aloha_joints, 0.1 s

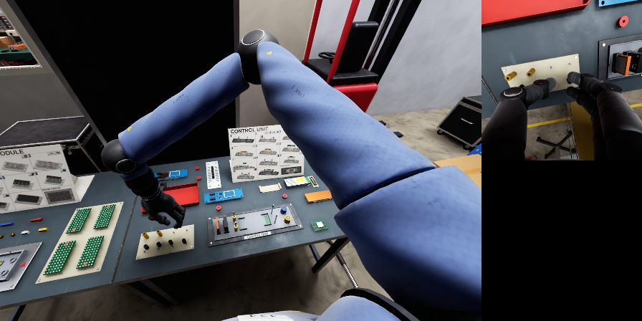R joints 102 -4 -113 110 -69 6 -55, 532 181 121, -2 -9 -100, -23 -97 9, 18, tips 0 -21 177, 15 20 179, -15 19 178. Torso joints 808. Base. Head -12 43. Camera 139 -18 779, 71 -15 -68, -20 -98 0
[1.773, -0.062, -1.965, 1.914, -1.200, 0.102, -0.964, 0.12, 0.000, -0.021, 0.177, 0.015, 0.020, 0.179, -0.015, 0.019, 0.178, 0.808, 0.000, 0.000, 0.000, -0.202, 0.749]

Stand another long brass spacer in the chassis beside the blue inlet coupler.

[1.732, -0.132, -1.940, 1.796, -1.221, 0.114, -0.799, 0.12, 0.000, -0.021, 0.177, 0.015, 0.020, 0.179, -0.015, 0.020, 0.178, 0.808, 0.000, 0.000, 0.000, -0.204, 0.750]
